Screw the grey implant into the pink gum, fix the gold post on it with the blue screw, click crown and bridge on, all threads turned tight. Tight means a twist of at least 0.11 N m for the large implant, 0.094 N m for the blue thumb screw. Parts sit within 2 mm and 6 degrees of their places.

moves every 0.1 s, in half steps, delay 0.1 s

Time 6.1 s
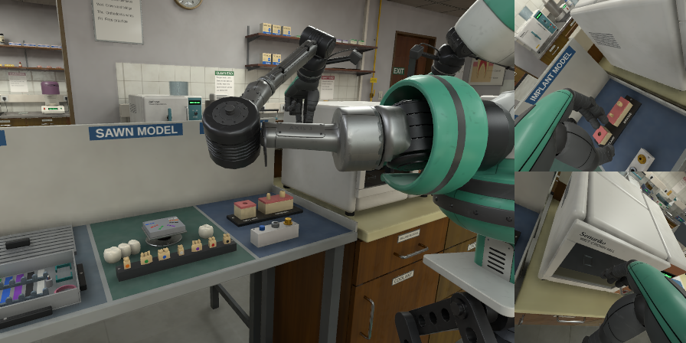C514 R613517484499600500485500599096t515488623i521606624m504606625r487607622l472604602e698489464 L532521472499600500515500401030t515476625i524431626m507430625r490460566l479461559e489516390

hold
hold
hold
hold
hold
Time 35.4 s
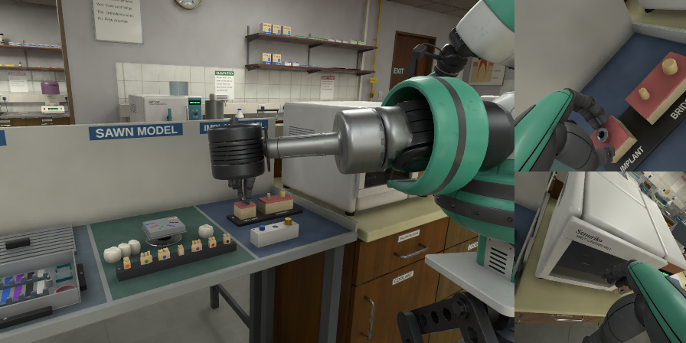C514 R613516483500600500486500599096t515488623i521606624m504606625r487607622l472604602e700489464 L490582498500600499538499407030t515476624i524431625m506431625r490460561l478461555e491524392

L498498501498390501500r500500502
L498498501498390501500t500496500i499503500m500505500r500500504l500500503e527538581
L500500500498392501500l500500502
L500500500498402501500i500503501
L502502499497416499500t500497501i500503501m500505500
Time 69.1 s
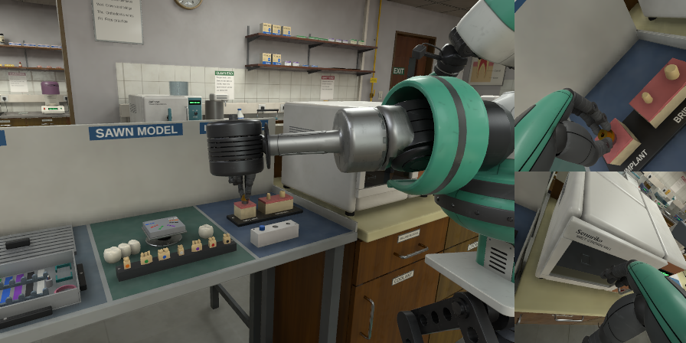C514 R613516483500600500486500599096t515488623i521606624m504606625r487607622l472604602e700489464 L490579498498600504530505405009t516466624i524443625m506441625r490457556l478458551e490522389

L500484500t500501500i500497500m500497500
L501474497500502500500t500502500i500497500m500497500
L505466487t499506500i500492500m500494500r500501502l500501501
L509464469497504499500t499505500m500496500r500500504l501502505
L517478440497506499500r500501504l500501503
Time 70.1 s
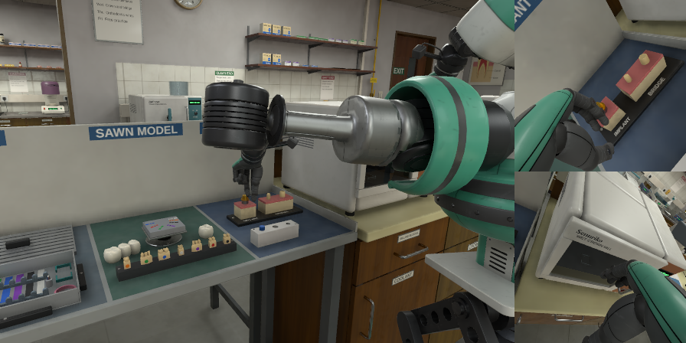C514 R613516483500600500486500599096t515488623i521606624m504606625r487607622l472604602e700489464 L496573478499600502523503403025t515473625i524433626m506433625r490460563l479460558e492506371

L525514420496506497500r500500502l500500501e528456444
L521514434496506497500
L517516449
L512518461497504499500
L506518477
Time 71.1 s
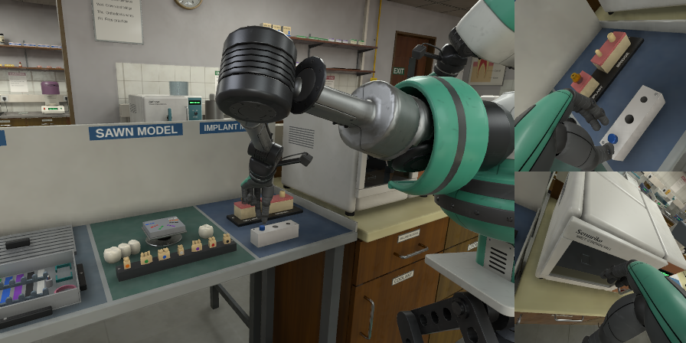C514 R613516483500600500486500599096t515488623i521606624m504606625r487607622l472604602e700489464 L503580457500600500517500401025t515473625i524433626m507433625r490460566l478461560e499494357

L500508500
L500518500
L500526500
L500526500t500496500i500503500m500502500
L500522500t500494500i500506500m500505500
L500516500
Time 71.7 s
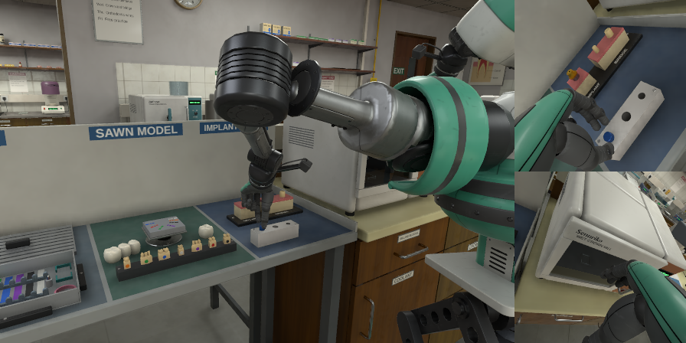C514 R613516483500600500486500599096t515488623i521606624m504606625r487607622l472604602e700489464 L503584457500600499517499401024t515473625i524434626m507434625r490460566l478461560e498496359

L500508500t500495500i500506500m500505500
L500504500t500495500i500506500m500505500
Lt500495500i500506500m500505500
Lt500500499i500506500m500502500
Lt500496499i499502499
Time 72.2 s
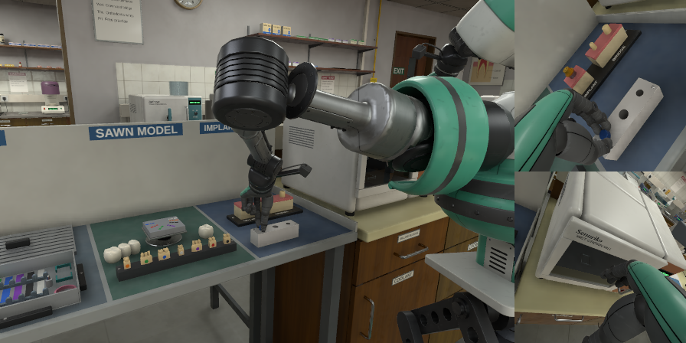C514 R613516483500600500486500599096t515488623i521606624m504606625r487607622l472604602e700489464 L503586457500600500517500401009t515466625i524442626m507441626r490460566l478461560e497497359

Lt501490497i498503498m499504498r500500498l501500498
Lt501485495i498504497m499506497r500500497
Lt501488497m499505498l501500497
Lt501490497r500500497
L500494500i499505499r500500497l501500497
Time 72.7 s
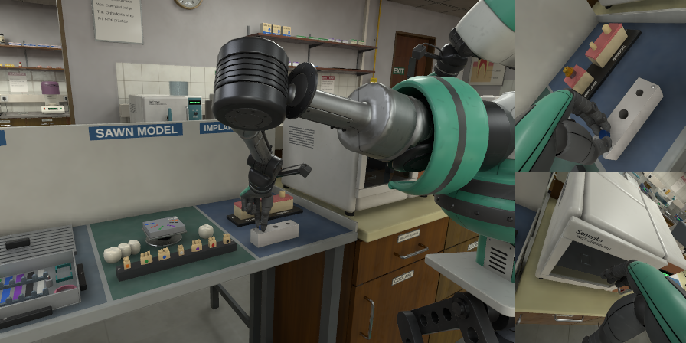C514 R613516483500600500486500599096t515488623i521606624m504606625r487607622l472604602e700489464 L503586457500600500517499401007t515464624i523443625m506441625r490460563l479461557e497497359

L500484500t500490497
L500472500502496499500r500500497l500500498
L500462500500490500500l500500498
L500456500500482500500
L500452500500472500500r500499497l500499498
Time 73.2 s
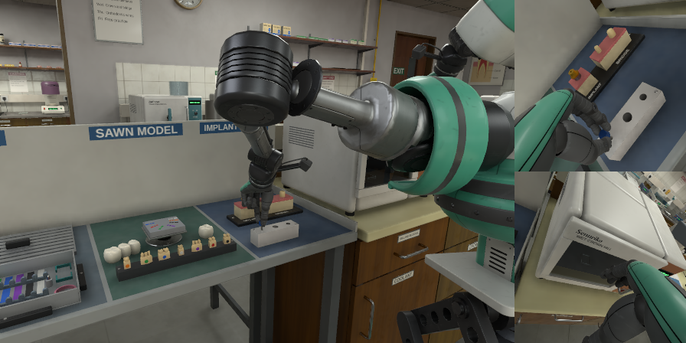C514 R613516483500600500486500599096t515488623i521606624m504606625r487607622l472604602e700489464 L503582457500600500520500402007t515464624i523444626m506441625r490460560l479461554e499495358

L498452505500466500500
L495450513500462500500i499505498m500506497l500499498
L495456525498460501500t501488496i499506498r499499499
L488464535498460501500t501487496m500507497l500499499
L486476545500460500500t501486495i499506498m500507497r500498499
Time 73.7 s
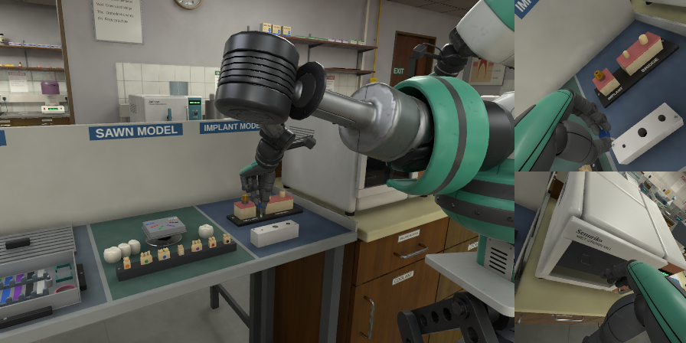C514 R613516483500600500486500599096t515488623i521606624m504606625r487607622l472604602e700489464 L502570459500600500547500412006t515464624i523444625m506441625r490459557l479459552e499496357

L484486548500460500500
L485494550498460501500
L484496553498460501500
L484496553500460500500
L484496553501460502500
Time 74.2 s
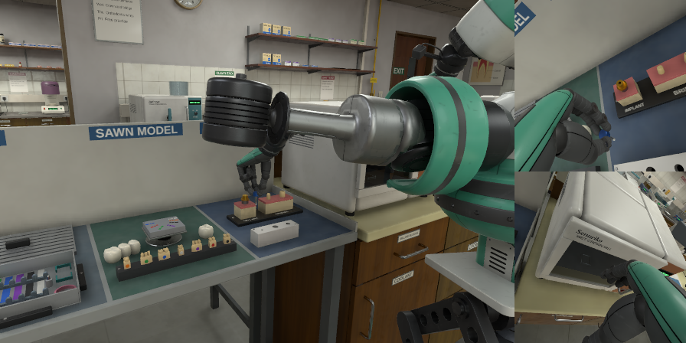C514 R613516483500600500486500599096t515488623i521606624m504606625r487607622l472604602e700489464 L498566471501600500575499433006t515464624i524444625m506441625r490457556l478459551e491508373

L486496552501460502500
L486496552499460503500
L483496551498460501500
L484498553500460500500e515544584
L485498550500462500500
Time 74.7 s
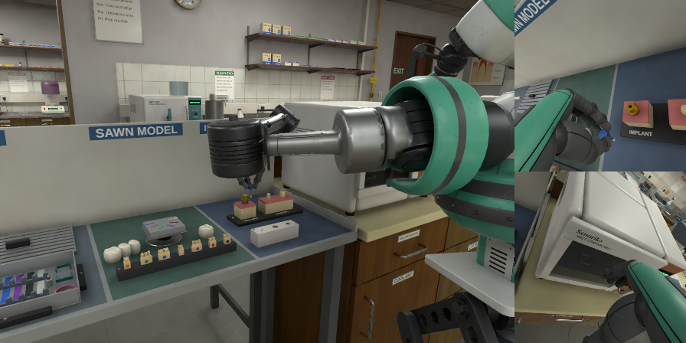C514 R613516483500600500486500599096t515488623i521606624m504606625r487607622l472604602e700489464 L494565484500600500593500463006t515464624i524444625m506441625r490457556l478459551e491524393

L487498546499466503500
L488500539499470503500
L490500534501474502500
L491504527500478500500
L493506521500482500500t500487496
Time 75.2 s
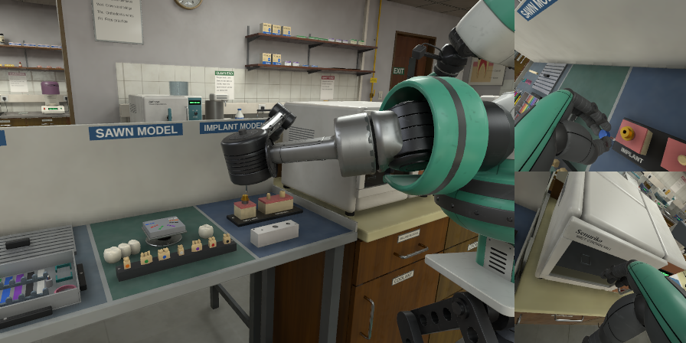C514 R613516483500600500486500599096t515488623i521606624m504606625r487607622l472604602e700489464 L490565496500600500600500493006t515464624i524444625m506441625r490457556l478459551e497531413

L496510515501488502500
L498510510
L499510503
hold
hold
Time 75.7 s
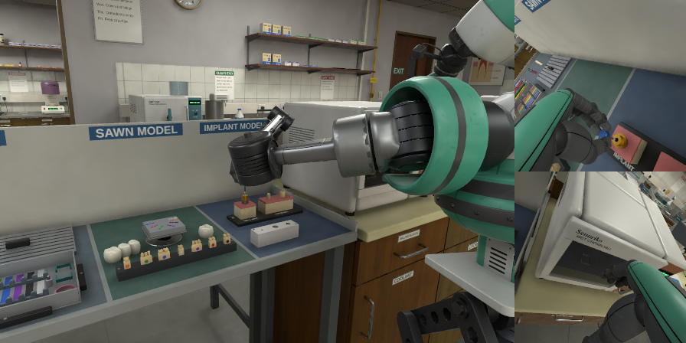C514 R613516483500600500486500599096t515488623i521606624m504606625r487607622l472604602e700489464 L490567499500600500600500500006t515464624i524444625m506441625r490457556l478459551e498532416

hold
L500500500
L501502502
L502502504
L504506503
L503508501
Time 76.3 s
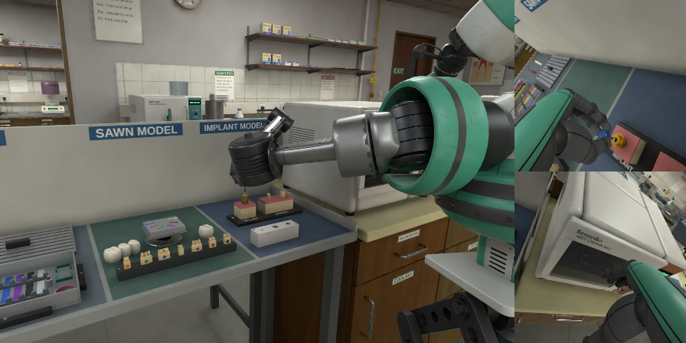C514 R613516483500600500486500599096t515488623i521606624m504606625r487607622l472604602e700489464 L490568499500600500600500500006t515464624i524444625m506441625r490457556l478459551e499532416

L500510500
L500510500
L500510500
L502510499
L500510500
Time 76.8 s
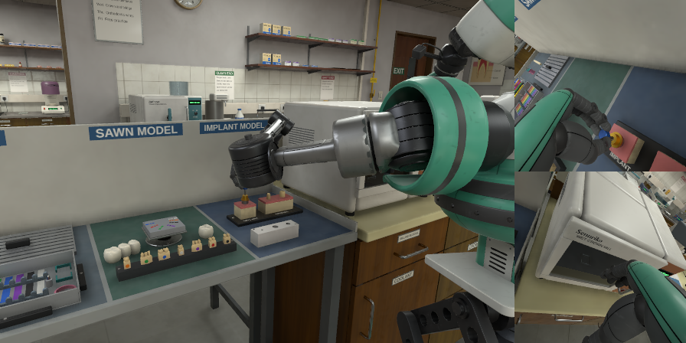C514 R613516483500600500486500599096t515488623i521606624m504606625r487607622l472604602e700489464 L490571499500600500600500500006t515464624i524444625m506441625r490457556l478459551e499533416

L501510497
L499510498
L500508500
L500510500
L502510499
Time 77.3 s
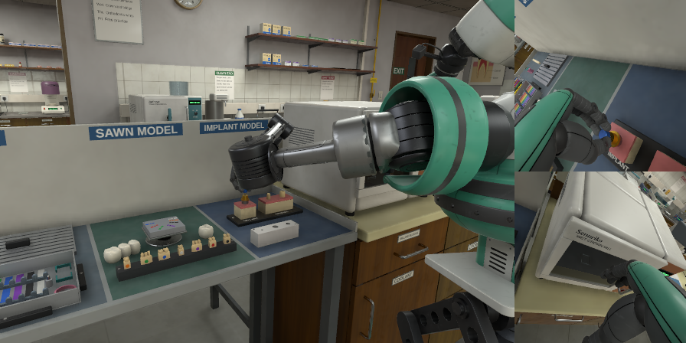C514 R613516483500600500486500599096t515488623i521606624m504606625r487607622l472604602e700489464 L490573499500600500600500500006t515464624i524444625m506441625r490457556l478459551e499534415

L502508499
L500506500
L500508500
L500508500
L500498500
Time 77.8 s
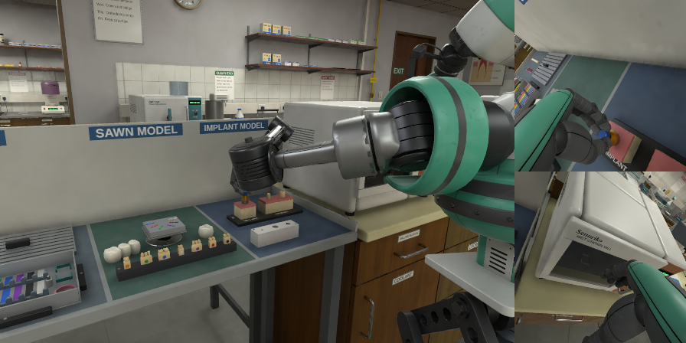C514 R613516483500600500486500599096t515488623i521606624m504606625r487607622l472604602e700489464 L490575499499600500600501500006t515464624i524444625m506441625r490457556l478459551e499535415

hold
L500500500
hold
hold
hold
L500500500499508498500t501484494i498507497m500509495
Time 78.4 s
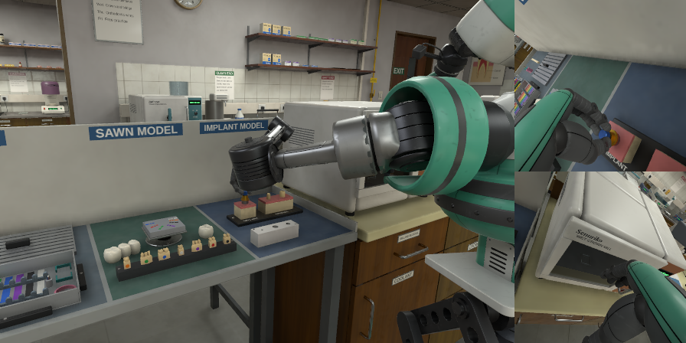C514 R613516483500600500486500599096t515488623i521606624m504606625r487607622l472604602e700489464 L490575499499600500600501500006t514464624i524444625m506441625r490457556l478459551e499535415

L500500500499518498500t502480492i498510496m500511494
L502500499500536500500t502479492m500512494
L502500499502552499500
L502500499502574499500
L502500499502590499500
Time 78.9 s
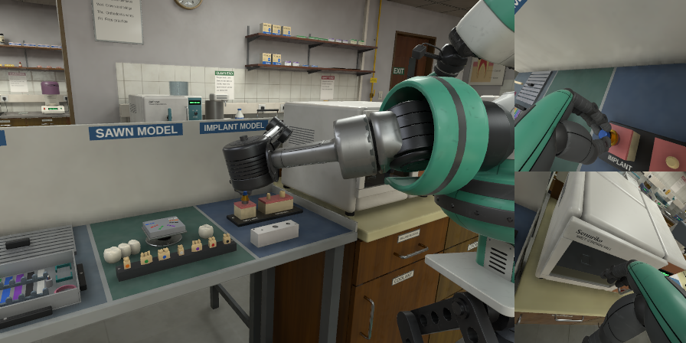C514 R613516483500600500486500599096t515488623i521606624m504606625r487607622l472604602e700489464 L490575499500600500596500473005t514464624i524445625m507441625r490457556l478459551e496533410

L502500499502598499500
L502500499502600499500
L503498501502602499500
L503498501502602499500
L501498502502600499500
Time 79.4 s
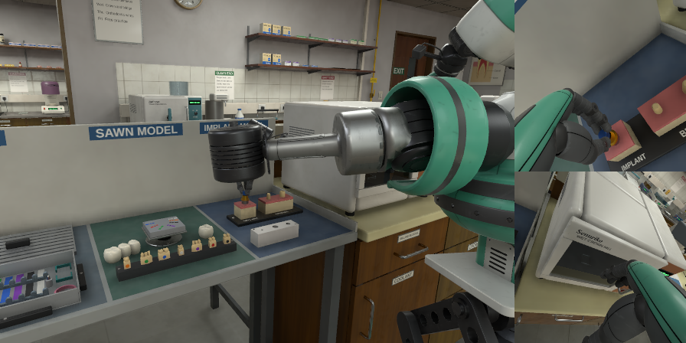C514 R613516483500600500486500599096t515488623i521606624m504606625r487607622l472604602e700489464 L490575498500600499543499410005t514464624i524446625m507441625r490457556l478459551e491525393

L501498502502598499500
L501498502502594499500t504479491i498507497
L501498502503590501500
L502496504503580501500e508520543
L502496504502566499500t503482494i498506498m499509496
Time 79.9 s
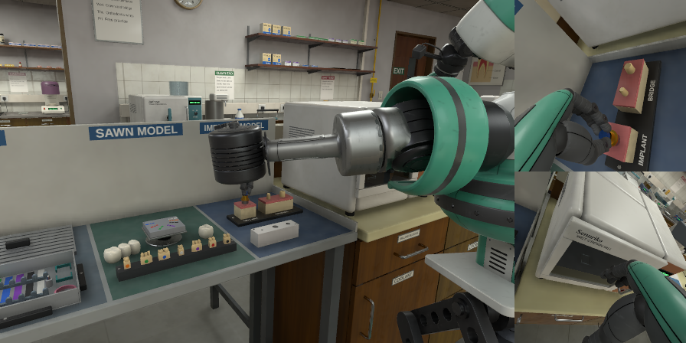C514 R613516483500600500486500599096t515488623i521606624m504606625r487607622l472604602e700489464 L490575498499600499465499406005t515464624i524446625m507442625r490457556l478459551e491526393

L504496503500540500500t500493498i499502499m500503499
L504496503500512500500t499500500i500499500m500499500
L504498503498474501500t499500500m500498500
L503498501498444501500t499500499i500498500m500497500
L502500499498422501500t499500499i500497500m500496500
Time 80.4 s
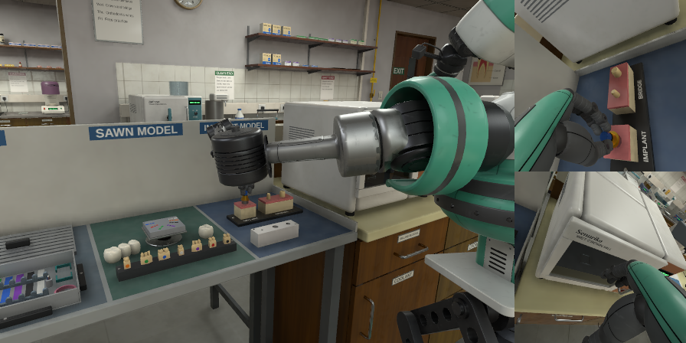C514 R613516483500600500486500599096t515488623i521606624m504606625r487607622l472604602e700489464 L490575499500600499454499411010t515468625i524445625m507441625r490457556l478459551e492527398

L502502499500412500500t500503499i500493500m500494500r500500501l500500501
L503502501500406500500t501504499i500492500r500500503
L503502501499404498500t501504500m500497501r500501503l501502505
L501500502497400499500t501501501r500502507l500501503
L498500501498394501500t500500501i500498501r499501504l501503504
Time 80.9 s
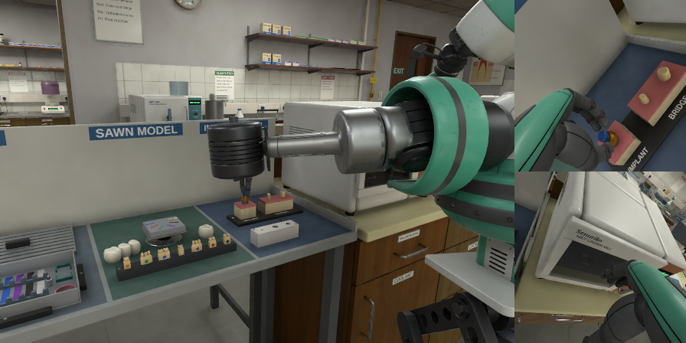C514 R613516483500600500486500599096t515488623i521606624m504606625r487607622l472604602e700489464 L490575499500600499529499404022t515472624i524436625m507435625r490458559l479460554e491523391

L498500501498390501500t500499500r499500504l501502503
L498500501498390501500r500500502e519538569
L498500501498390501500t500494500i500505500m499506500r500501503l500499503
L498500501498392501500t500495500i500506500l500499502
L500502500497400499500t500495500i500506500m500506500
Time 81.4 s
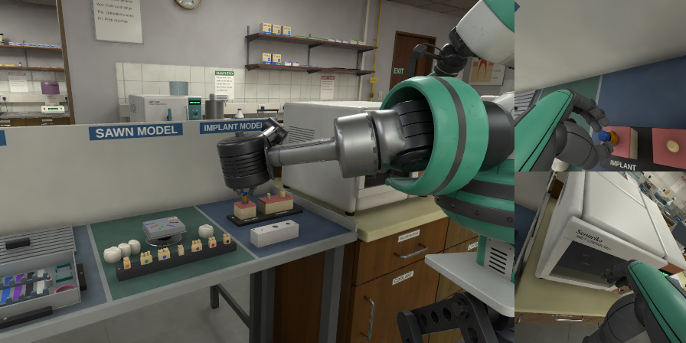C514 R613516483500600500486500599096t515488623i521606624m504606625r487607622l472604602e699489464 L490575499501600501594499465017t515469625i524437626m506437626r490460565l479461559e494531404

L499502498496416500500t500495500i500506500m500506500e537520575
L499500498496444500500t500495500i500506500m500501500
L502500499498482501500t500500499i500507500
L502500499498516501500t500498499m500503498
L501500497500544500500t501490497i499504498m500508497r500500499
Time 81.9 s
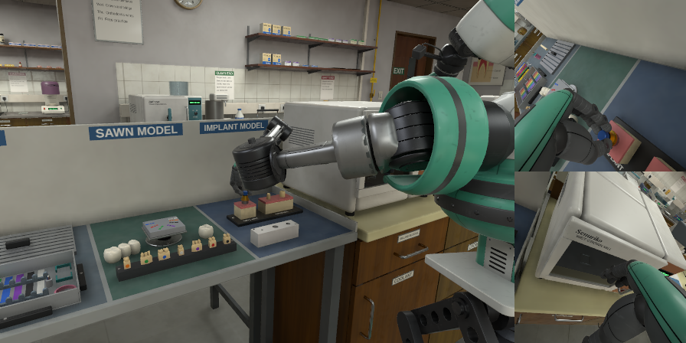C514 R613516483500600500486500599096t515488623i521606624m504606625r487607622l472604602e700489464 L490576499500600501599499512009t515466625i524446626m506440626r490460566l479461559e501535418

L501500497499566498500t502481494i498507496m500512495r500500497l500500498
L502500499500586500500l501500497
L502498499500600500500t502480493m499511495r500500497
L504498498502608499500t502478492i498507497m499512495r500500497l501499497
L502498499502612499500t502477491i498508496m499513494
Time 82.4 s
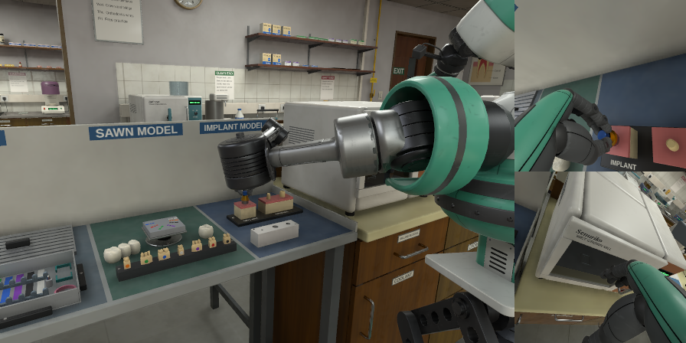C514 R613516483500600500486500599096t515488623i521606624m504606625r487607622l472604602e700489464 L490576499500600499585499448005t516464624i524447625m507441626r490460562l479461557e494531404

L502498499502612499500m499514494r500500497l500500498
L502498499502608499500r500499497l500500498
L500498500504602498500l500500498
L500498500504598498500
L498498501504596498500t501478491i498506498m499514493r500499498l500499498
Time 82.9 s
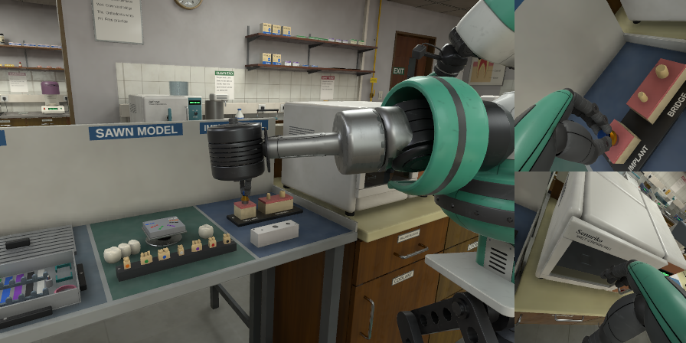C514 R613516483500600500486500599096t515488623i521606624m504606625r487607622l472604602e700489464 L490576498499600499510499401004t516464624i524448624m506442626r490459558l479460553e491524391

L499496503502592499500e505516538
L499496503502582499500
L499496503502566499500t499484494i498505498m500509496
L501496502502538499500t499495499i500502499m500502499
L501496502500506500500t499501500i500500499m500499500r500500501l500500501
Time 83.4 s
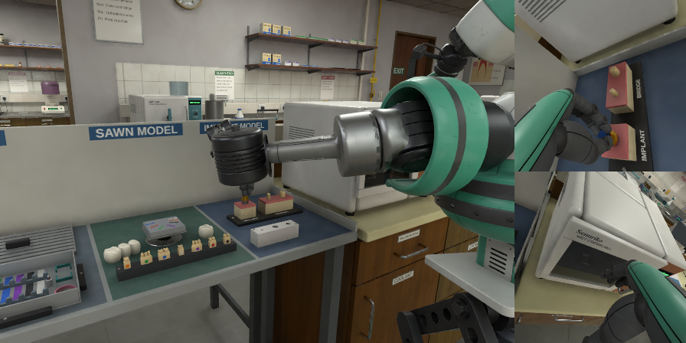C514 R613516483500600500486500599096t515488623i521606624m504606625r487607622l472604602e700489464 L490576498500600500446500416004t518464624i524447625m506443626r490459557l478459551e492527398

L501498502498468501500t499501500i500499500m500498500
L499498503498440501500t499501499i500498500m500497500
L500500500498418501500t499501499i500497500m500497500
L500502500498410501500t499504499i501491500m500494500r500501502l500501501
L503500501500406500500t498506500i501488501r500502503l500500502
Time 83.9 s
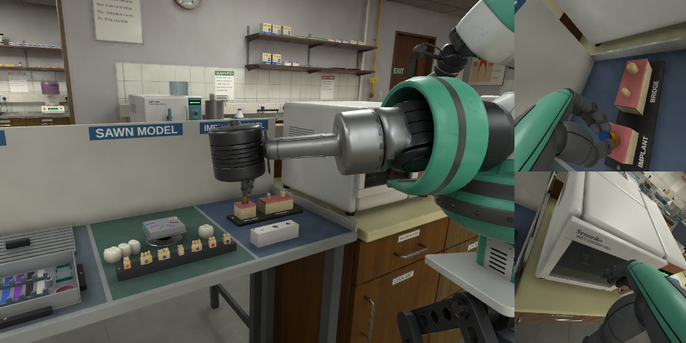C514 R613516483500600500486500599096t515488623i521606624m504606625r487607622l472604602e700489464 L490576498500600499483499401011t517468624i524445624m506439626r490459558l478459552e491525393

L501500502500406500500t498504500i500491501r500502503l501502503
L501500502500402500500t499501500r500500505l501501505
L498500501498396501500
L499498503498390501500t500499500r500499503l500500503
L499498503498388501500r500500502l500500502e519536575
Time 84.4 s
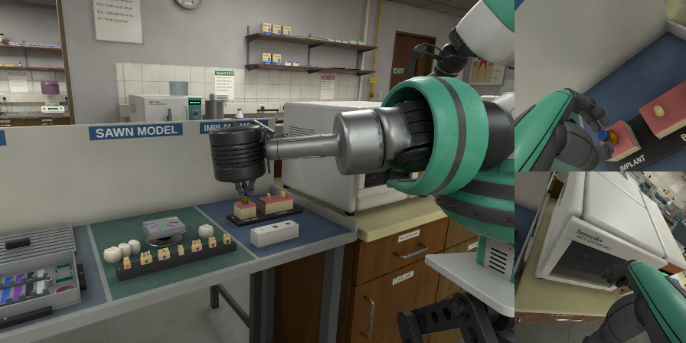C514 R613516483500600500486500599096t515488623i521606624m504606625r487607622l472604602e700489464 L490576499500600499562499422022t515472624i524435625m506435626r490460564l479461558e491525394

L498500501498390501500t500495500i500504500m501506499r500500502
L498500501498394501500
L499500498497404499500i500505500m500506500
L499500498497418499500t499496500i500505500m500505500
L502500499497444499500i500505500m500499500
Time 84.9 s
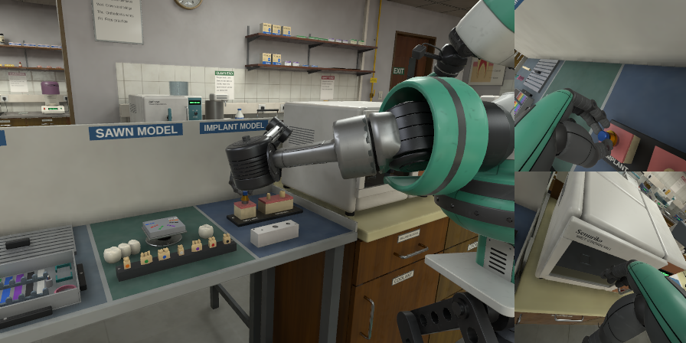C514 R613516483500600500486500599096t515488623i521606624m504606625r487607622l472604602e699489464 L489575499501600501600499498013t516468624i524439625m506440626r490460566l479461559e497534413

Lt500501500i499505500
L502500499498496501500i499505500m500499499
Li500505500
Lt500499500i500501500
Lt501490497i499504498m499504498r500500499l500500499
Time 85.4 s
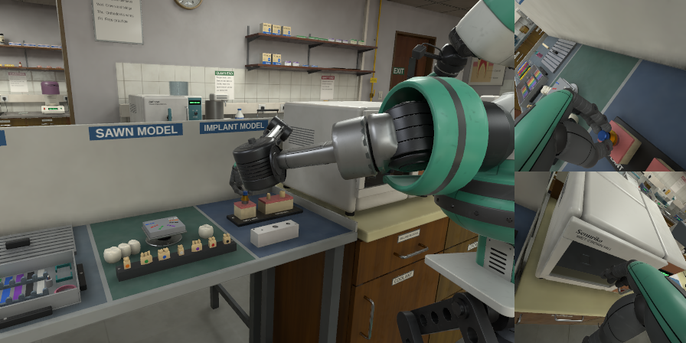C514 R613516483500600500486500599096t515488623i521606624m504606625r487607622l472604602e700489464 L489576499500600500599500515011t515468624i524446626m507439625r490460566l479461559e501536419

Lt502481494i498507496m499508497r500500497l501500497
Lt502480493i498509496m499509496
Lt501486496i499506498m500507498r500500497
L500498496t500488496m500508497r500500497l501499497
hold
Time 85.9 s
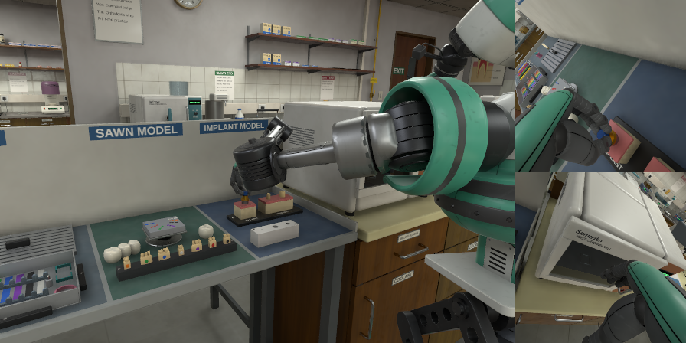C514 R613516483500600500486500599096t515488623i521606624m504606625r487607622l472604602e700489464 L490576499500600500599500515004t516463624i524448624m506440625r491460563l479461557e501536419

Lt500487495i498505498m500509496r500500497
Lt500484494i498506497m500510496r500500497l500500498
Lt500482493i498507497m500510495l500500498
Lt500481493m499511495r499499497l500500498
L500498496500502500500t500480492i498508497m499512495l500499498
L500498496500510500500
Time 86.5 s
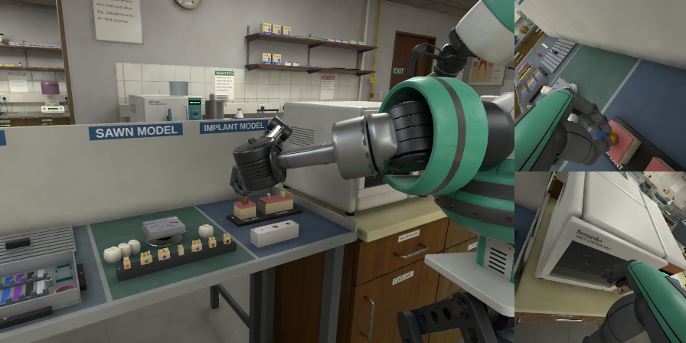C514 R613516483500600500486500599096t515488623i521606624m504606625r487607622l472604602e700489464 L490576499500600500599500515004t516463624i524448624m506440625r490459557l479460552e501536419

L500498496500520500500
L500498496499538498500r500498499l500499499
L500500496499556498500
L500500496500578500500
L500500496500594500500e464462418
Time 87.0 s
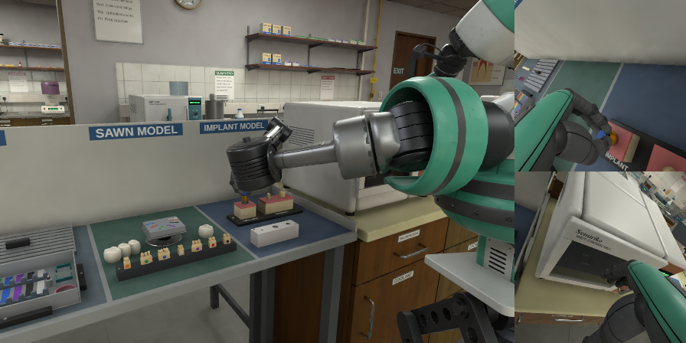C514 R613516483500600500486500599096t515488623i521606624m504606625r487607622l472604602e700489464 L490576499501600500597499477004t516463624i524448625m506441625r490457556l478458551e496533410

L502500495502606499500
L502500495502610499500
L500498496502610499500
L501498497502610499500
L499498498502604499500
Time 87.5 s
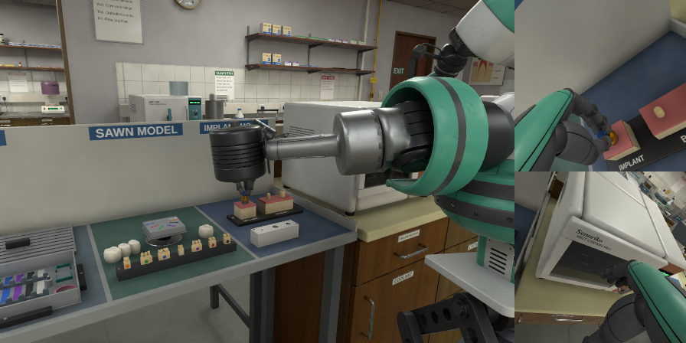C514 R613516483500600500486500599096t515488623i521606624m504606625r487607622l472604602e700489464 L490576499500600498550498413003t516463624i524448625m506441625r490457556l478458551e491525394

L499498498504600498500
L499498498504596498500
L498498501504594498500
L498496501504586500500t499481493i498506498m499512494
L498496501502576499500t499482493i498505498m499511495
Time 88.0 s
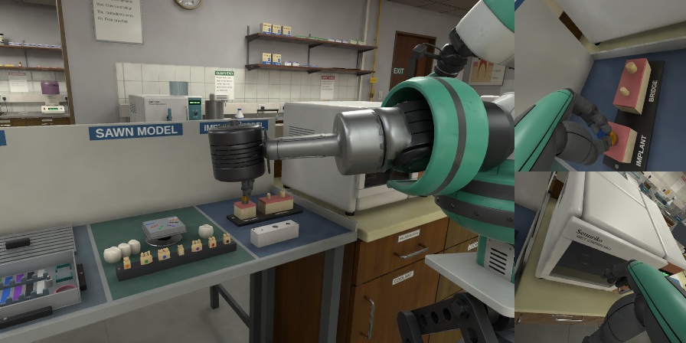C514 R613516483500600500486500599096t515488623i521606624m504606625r487607622l472604602e699489464 L490576498500600499469498405003t516463624i523449624m506441625r490457556l478458551e491525393

L499496503502548499500t499492497i499502499m500505498
L499496503502518499500t500501500i500500499m501500500
L501496502501482502500i501499500m501498500
L501498502500450500500t500501500i500498500m500497500
L501500502500426500500t500501500i500498500m500497500
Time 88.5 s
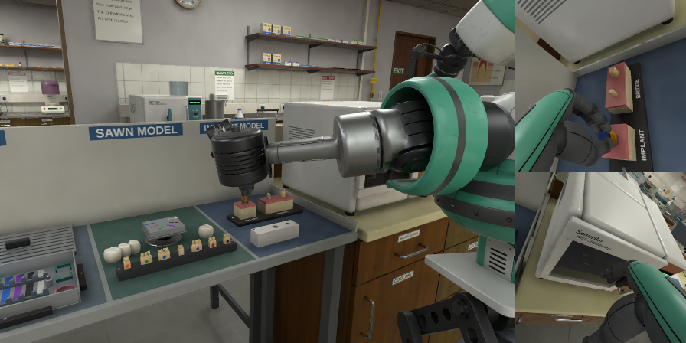C514 R613516483500600500486500599096t515488623i521606624m504606625r487607622l472604602e700489464 L490576498499600499452499412008t516466624i524447625m506440625r490457556l478458551e492528398

L501500502500414500500t500502499i500496500m500496500
L500500500498408501500t499506500i501489500m500496500r500500503l500501503
L500500500499404498500i500487500m500498500r500501504
L501500502499402498500t499503500i500492500m500499500r500502507l501502506
L501500502500398500500i500498501r500501504l500501503e504514527
